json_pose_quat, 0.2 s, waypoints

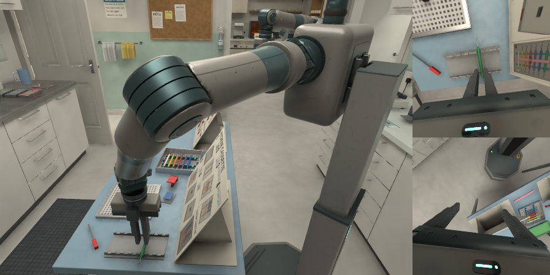R 441 -279 405, 0 0 -100, 0 100 0, 128. L 278 628 56, 0 0 -100, -77 -64 0, 15. Base. Camera -211 884 682, 59 -66 -46, -74 -67 1
{"right": {"position": [0.441, -0.279, 0.405], "rotation": [0.001, 0.000, -1.000, 0.000], "gripper": 0.128}, "left": {"position": [0.278, 0.628, 0.056], "rotation": [0.001, 0.905, -0.426, 0.001], "gripper": 0.015}, "base": [0.000, 0.000, 0.000]}

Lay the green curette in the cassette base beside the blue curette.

{"right": {"rotation": [0.001, 0.000, -1.000, -0.001]}, "left": {"position": [0.278, 0.627, 0.048]}, "base": [0.000, 0.000, -0.001]}
